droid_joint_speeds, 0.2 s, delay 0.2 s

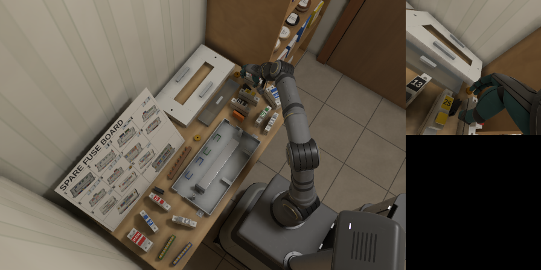R joints 14 17 -36 90 39 49 -51, 463 -292 78, 0 0 -100, 97 -24 0, 46, tips 13 11 105, 20 69 105, 6 70 105. Torso joints 366. Base. Camera 221 408 1290, 19 -31 -93, -81 -58 3

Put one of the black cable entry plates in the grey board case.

[-0.01, -0.02, 0.00, 0.02, -0.01, -0.01, 0.01, 0.39, 0.000, 0.000, 0.000, 0.000, 0.000, 0.000, 0.000, 0.000, 0.000, 0.000, 0.000, 0.000, 0.00]
